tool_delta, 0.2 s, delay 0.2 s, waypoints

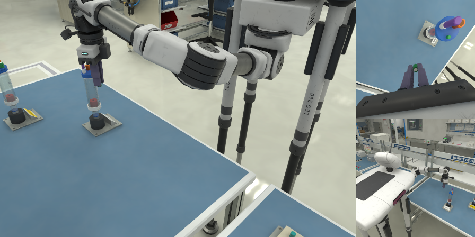R -238 401 795, 1 100 -1, 14 0 99, 12. Base. Camera 642, 0 56 83, 100 -1 0

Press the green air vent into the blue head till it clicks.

R547574466500500517489 B500500500
